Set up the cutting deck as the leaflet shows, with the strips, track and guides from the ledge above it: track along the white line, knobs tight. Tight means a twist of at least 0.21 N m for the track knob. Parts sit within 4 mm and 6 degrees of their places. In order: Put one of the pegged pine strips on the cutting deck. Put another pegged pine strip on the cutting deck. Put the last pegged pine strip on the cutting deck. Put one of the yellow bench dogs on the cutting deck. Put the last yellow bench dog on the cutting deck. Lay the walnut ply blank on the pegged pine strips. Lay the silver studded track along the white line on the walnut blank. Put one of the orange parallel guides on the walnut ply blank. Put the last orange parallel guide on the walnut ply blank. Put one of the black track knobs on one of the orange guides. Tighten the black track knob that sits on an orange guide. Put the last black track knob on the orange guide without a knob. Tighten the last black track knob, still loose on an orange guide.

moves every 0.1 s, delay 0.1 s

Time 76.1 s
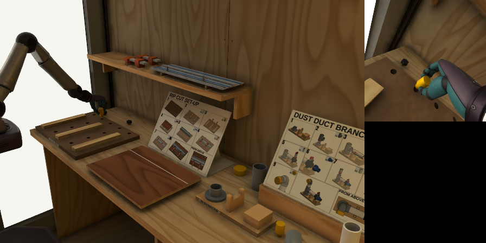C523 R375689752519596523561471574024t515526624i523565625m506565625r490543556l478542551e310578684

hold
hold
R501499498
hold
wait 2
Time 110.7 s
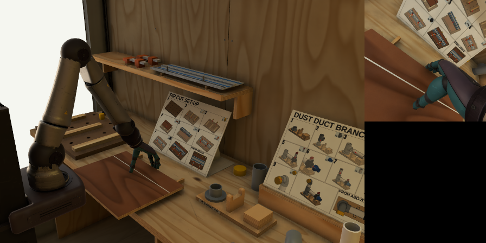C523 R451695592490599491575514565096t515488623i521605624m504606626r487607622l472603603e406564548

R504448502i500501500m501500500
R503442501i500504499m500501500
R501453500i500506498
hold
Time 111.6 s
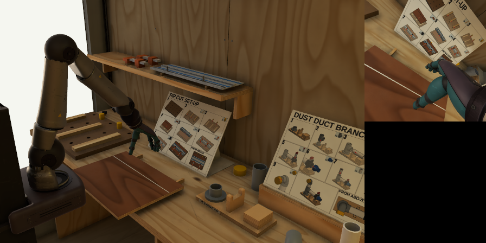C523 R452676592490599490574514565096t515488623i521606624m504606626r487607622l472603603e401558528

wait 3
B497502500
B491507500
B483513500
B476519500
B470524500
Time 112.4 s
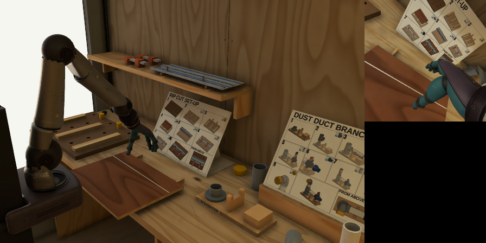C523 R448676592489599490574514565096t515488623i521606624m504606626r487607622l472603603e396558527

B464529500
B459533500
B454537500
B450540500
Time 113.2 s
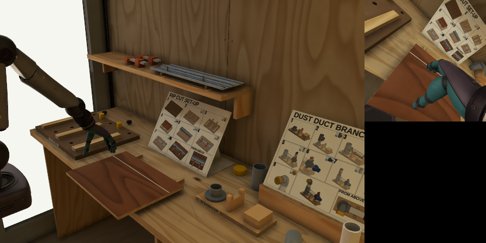C523 R402676590490599490574514565096t515488623i521606624m504606626r487607622l472603603e350558525

B443546500
B444545500
B446543500
B449541500
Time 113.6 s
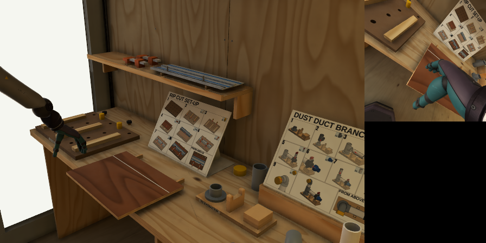C523 R371676589490599490574514565096t515488623i521606624m504606626r487607622l472603603e320558524

B453538500
B457535500
B462530500
B468526500
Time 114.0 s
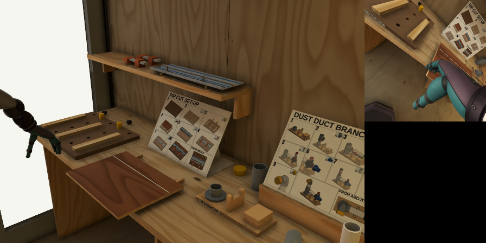C523 R343675588490599490575514565096t515488623i521606624m504606626r487607622l472603603e289558523

B474521500
B481516500
B488510500
B495504500
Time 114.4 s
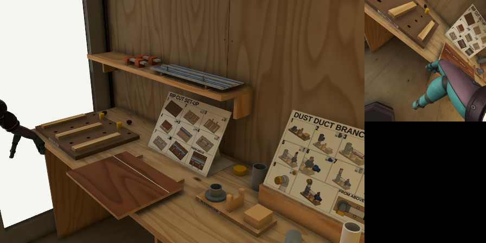C523 R331675587490599490575514565096t515488623i521606624m504606626r487607622l472603603e280558523

hold
hold
hold
hold
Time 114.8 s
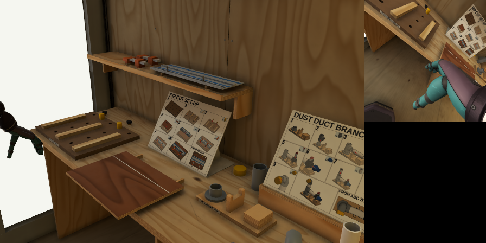C523 R329676587490599490575514565096t515488623i521606624m504606626r487607622l472603603e278558522

hold
hold
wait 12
R500502499
R500508499e500509500
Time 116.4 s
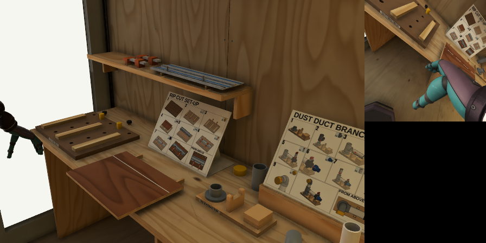C523 R329676587490599490574514565096t515488623i521606624m504606626r487607622l472603603e278558522

R500517499e500518500
R499526499e500526501
R499533499e502529503
R499533499e502530503
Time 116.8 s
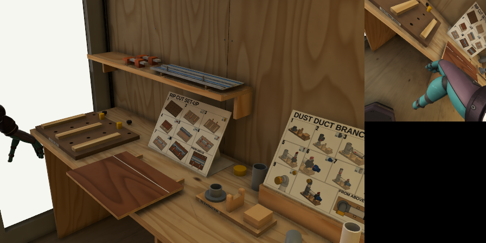C523 R329681587490599490574514565096t515488623i521606624m504606626r487607622l472603603e278562523

R500532499e502530502
R500530499e501529501
R500528499e500529500
R499528499e499529500
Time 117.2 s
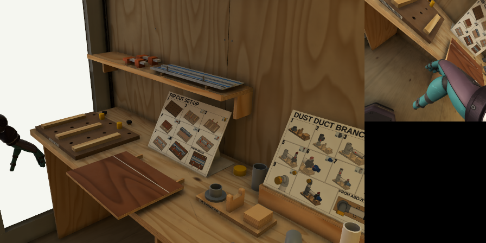C523 R329692587490599490574514565096t515488623i521606624m504606626r487607622l472603603e279571524

R499528499e499529499
R499525499e498529498
R500519499e497525495
hold
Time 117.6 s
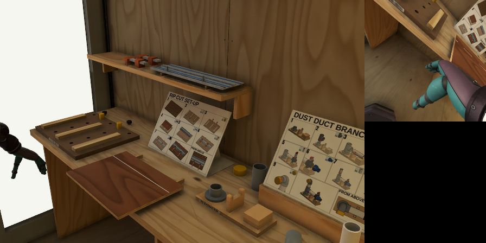C523 R329700587490599490575514565096t515488623i521606624m504606626r487607622l472603603e279580523

hold
hold
hold
hold
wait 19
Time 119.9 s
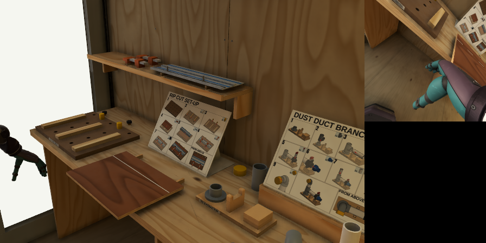C523 R329702587490599490574514565096t515488623i521606624m504606626r487607622l472603603e278584522

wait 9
R501500498501500499500t500502501i500498501m500499500r500499500l500499501
R509499491505499497500t500517501i500484501m500489499r500488500l500490505
R519498483509498494500t500516501
R527497476512498492500t500512501m500489500r500489500l500491504
R530496474513498491500t501504500i500490500m500488500r500489500l501489502
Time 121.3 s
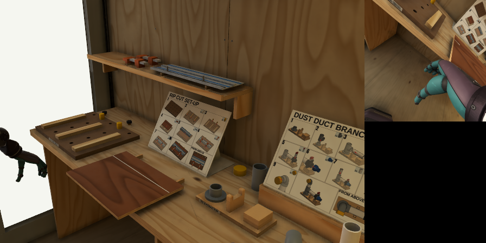C523 R333702585493600496574508567077t515501624i521590625m504596625r488596622l472594607e278584521

R530497474513498491500t500507499i500487500m500488500r500488500l500489501
R530497474514498491500t500500498i500488500m500488500r500488500l500486501
R534497471516498490500t500507499i500488500m500488500r500488500l500488500
R540496467518497488500t500509499i500495500m500488500r500488500l500494500e535521436
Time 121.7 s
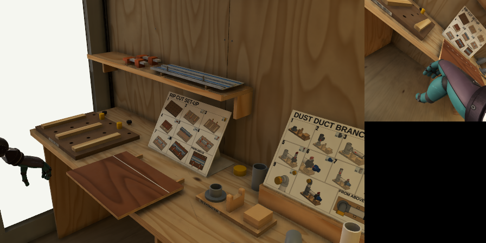C523 R342701577503600509572491569057t515507625i521577625m504581625r488582622l472579609e283585511

R544495464520497486500t500510500i500495500m500490500r500490500l500496500e536529427
R545495463521497485500t500511500i500496500m500495500l500497500e535537422
R542496465521497484500t500502500i500497500m500499500e531542425
R538497468520498483500t501511498i500492499m500497499e528545433
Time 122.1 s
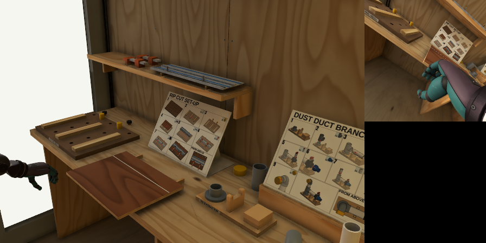C523 R356700567516594530567467567036t515519625i521570625m504570625r488571622l472573609e294593490

R533499473519499482500t500505500i500499500m500499500e525546443
R529500476518500481500t500509499i500496499m500498500e523547451
R527502479518500480500t499499501i500503501m500500501e523549457
R525503481517500480500t500499500e522552462
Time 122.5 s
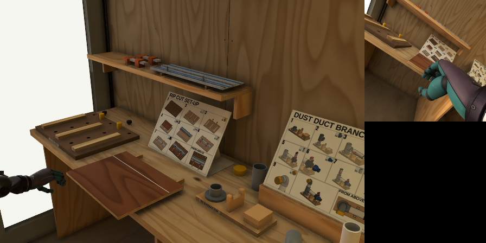C523 R369699559536579550555439557026t515527624i521566625m504569625r488570622l472572609e303611467

R523503483517501480500e522554466
R522504485516501480500e521556469
R521504486516502479500
R520505488515502479500
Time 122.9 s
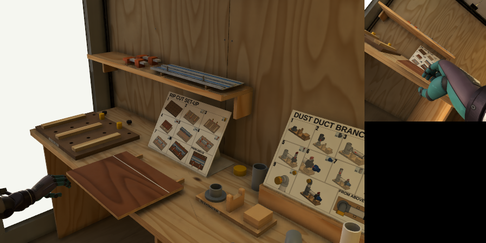C523 R377700554551559562539420545029t515525624i521569626m504569626r488570622l472572609e310628456

R520505488515502479500
R519505489515502479500
R519505489515502479500
R519505490515502479500
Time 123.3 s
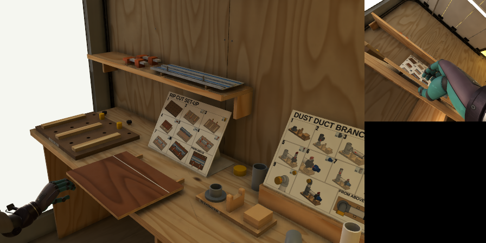C523 R383700551563539568522408532029t515525624i521569626m504569626r488570622l472572609e314641452

R519505490515502479500e515560500
R519506490515502479500
R519506490515502479500
R519505490515503479500
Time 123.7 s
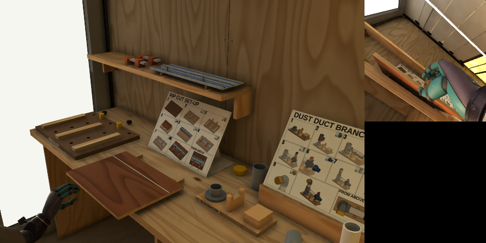C523 R389701548570512570501401516029t515525624i521569626m504569626r488570622l472572609e319659451

R520505490515503479500
R519505491515502479500
R515504493512502484500
R508503496
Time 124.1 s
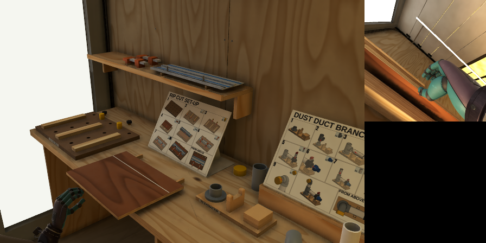C523 R396701545571484568478402501029t515525624i521569626m504569626r488570622l472572609e324676456

R503501499503501496500
hold
R499499500
hold
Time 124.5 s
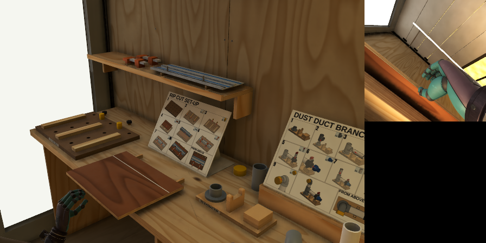C523 R397702544571478567472404497029t515525624i521569626m504569626r488570622l472572609e326682459

hold
hold
R498499501
R497499502
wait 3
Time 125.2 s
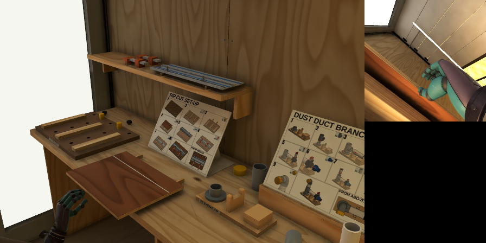C523 R397702544571478567473404497029t515525624i521569626m504569626r488570622l472572609e326682459

R500499501
R506499507
R513499513e507507512
R519499519
R521499520
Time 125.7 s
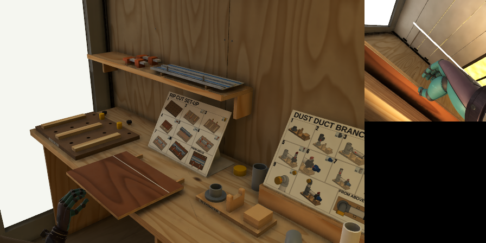C523 R399702546571477567472404497029t515525624i521569626m504569626r488570622l472572609e328683462

R522499521
R522499521
R523499521
R523499521
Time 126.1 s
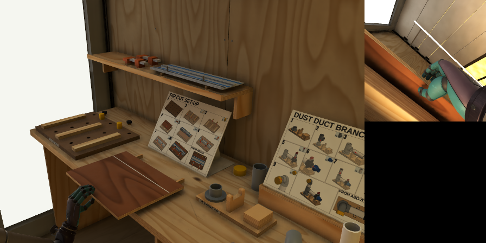C523 R406702552571477567472404497029t515525624i521569626m504569626r488570622l472572609e331684468

R523499521
R521499520e509509523
R515499515
hold
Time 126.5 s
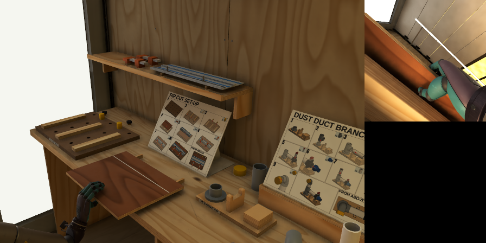C523 R414702559571478567472404497029t515525624i521569626m504569626r488570622l472572609e336687477

hold
Rt500502501i500493500m500494500r500495500l500495500
hold
Rt500502500i500492499m500494499r500494500l500495500
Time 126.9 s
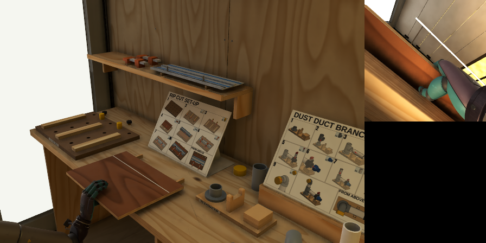C523 R416702561571478567473404497026t515527624i521568626m504568626r488569622l472571609e336688478

Rt500504500i500492499m500494499r500494500l500495500
Ri500498500m500494500r500494500l500495500
Rr500494500l500495500
Rm500495500r500494500l500495500
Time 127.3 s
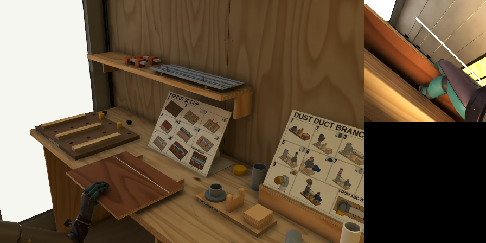C523 R416702561571478567473404497013t516530624i521558625m504559625r488561622l472564609e336688478

Rt499499500m500495500r500494500l500495500
Rm500495500r500494500l500495500
Rt500502500i500498500m500500499l500494500
Rt501515496i500492497m500497498
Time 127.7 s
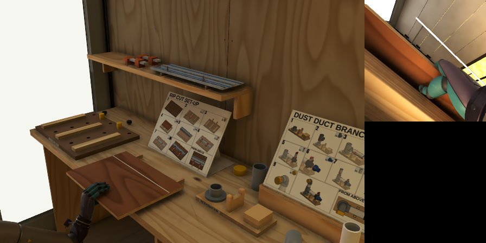C523 R416702561571478567473404497012t515530624i521560626m504555626r488554622l472558609e336688478

Rt502524491i500487495m500495496
Rt502524491m500493497r501496498
Rt502523491i499489496m501493497r501494497
Ri499489496l501499500
R498498500r500495498
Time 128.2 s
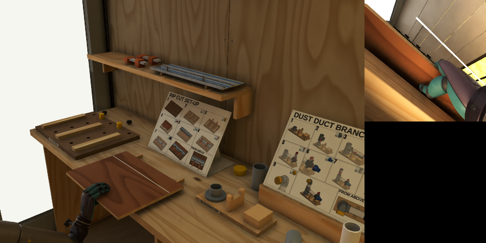C523 R416702561571478567473404497007t515533624i521557625m504554625r488552622l472553609e336688478

R498493500t502526489i500488495m500492496
R498487500t503529487i499486494m500491495
R498482500t503532486i499485494r501494497l500499499
R499477499m500492496
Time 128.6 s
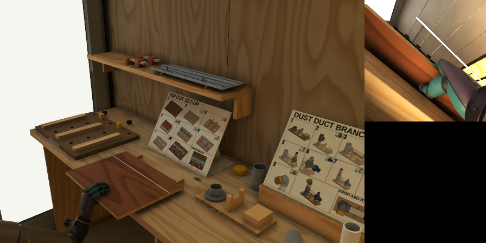C523 R416701561571479567473404498007t516533624i521556624m504553625r487551622l473553609e336687477

R499473499t503533485r501495498
R499467500i500488495m500494497
R499464500502500497500
R499464500503500497500r501498499
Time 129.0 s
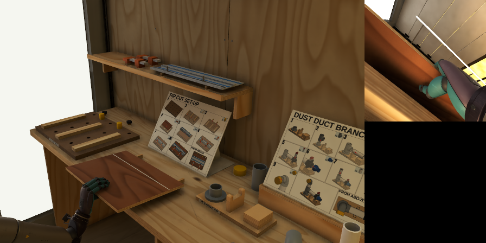C523 R416694561571480567474403499007t516531624i520554624m503552624r487550621l472552609e336681475

R499473500
Re499498498
Rt502535484i500489495r501496498l501500500
hold
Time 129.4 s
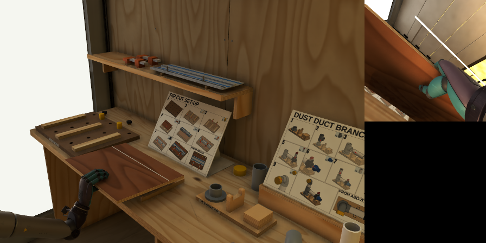C523 R416686561571479567474404498007t516531624i520554624m503552624r488550622l472552609e335676473

R499497500502500497500
hold
hold
R487495515504500497500
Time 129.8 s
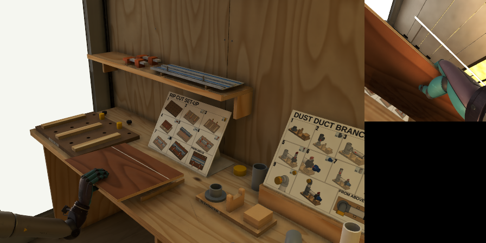C523 R416686561571479567473404498007t516531624i522554624m503552624r488550621l473553609e335676473

R474494530505500496500e502508508
R463493544506500496500t501535484i498490496m501496498e505511514
R460493549506500496500e505513516
R459493548506500496500e506511518
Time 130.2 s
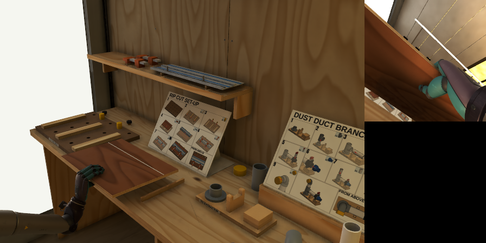C523 R409685570571476566472404495007t516531624i521554624m504552624r488550621l473552609e336677474

R459494548505500496500e507511521
R457495548e507511522
R457496548e507512524
R457496548e507512526
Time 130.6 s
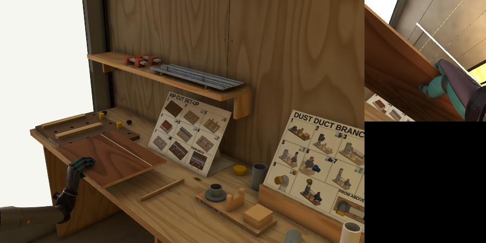C523 R395684587570473565470405493007t516531624i520554624m504552624r488550621l473552609e339681482

R457497547e506513526
R456497547
R456497547
R456497547
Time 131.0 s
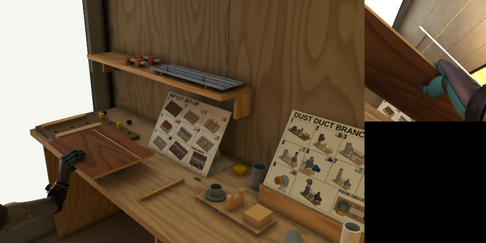C523 R384683600570473565470405493007t516531624i520554624m504552624r488550621l473552609e340684487

R457497547e504516536
R457497547e503516539
R456498547
R456498546t500535484i500491496
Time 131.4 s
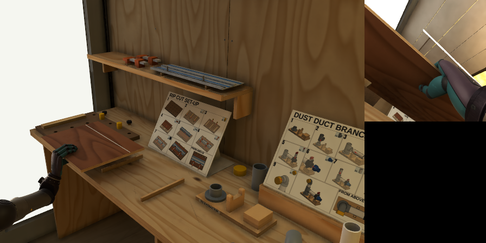C523 R370683615570473566470405493007t516531624i520554624m504552624r488550621l473552609e342688498

R456498546
R457498546
R457497546e494514548
R457497546
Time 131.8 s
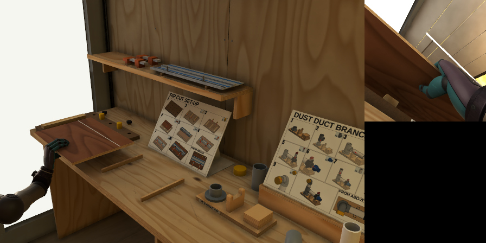C523 R356683632570472566470405492007t516531624i520554624m504552624r488550621l473552609e342693516

R457498546
R457497546
R457498546
R458499545e482511551
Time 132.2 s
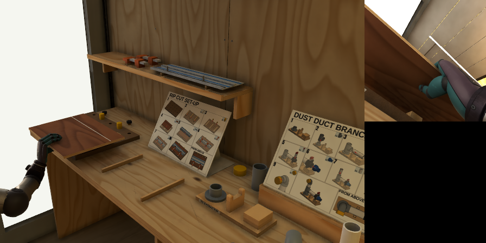C523 R343683647570472565469405492007t516531624i520554624m504552624r488550621l473552609e339697532

R460501544
R465504539
R470505534
R475507529t499536484m500497499l499500500
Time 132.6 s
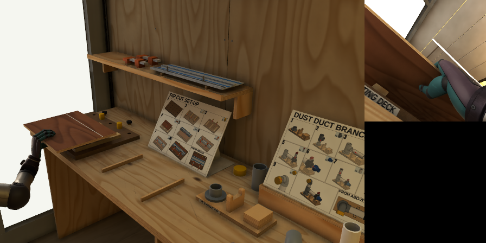C523 R332685659570472566469405492007t516531624i520554624m504552624r488550621l473552609e334699543

R477509527
R478510526
R479510525
R485506518i500492497m501496498l501499500
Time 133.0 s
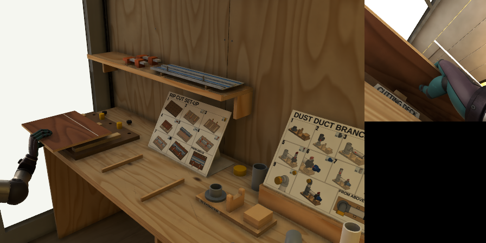C523 R325689669570472566469405492007t515531624i520554624m504552625r488550621l472553609e328701554

hold
hold
hold
R500497499
hold
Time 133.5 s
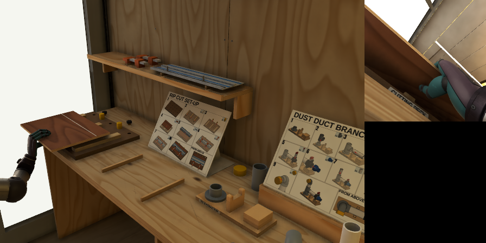C523 R322690672570472566469405492007t515531624i520554624m505552625r488550621l473552609e325702559

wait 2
R501497498
R501496497
hold
R501496498
hold
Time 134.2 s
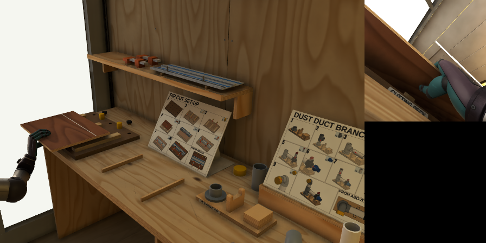C523 R322690672570472566469405492007t515531624i520554624m505552625r488550621l473552609e325702559

Rm500497499l501498499
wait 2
R500501499e496506500
R500504499502499499500e496507500
R499508500e495507501
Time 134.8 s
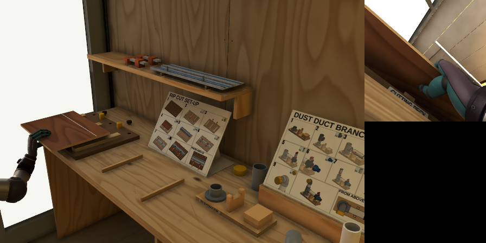C523 R322690672570472566469405492007t515531624i520554624m504552625r488550621l473552608e325702559

R499508500
R499507500
R500507499500500500500t499527490i500494498l501500500
R500505499t499510497i500498499m500499499r500499499l501500500
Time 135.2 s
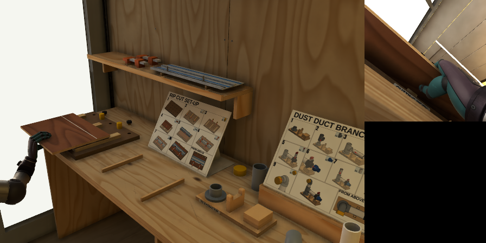C523 R322694673570473566470405492007t515531624i520554624m504552625r488550621l473552608e324705559

Rt500499500i500501500m500501500r500501500l500501500
Rt500497500i500503500m500504500r500503500l500502500
Rt500496499i500506500m500506500r500504500l499505500
Rt500492500i500514501m500512500r500519501l499516501
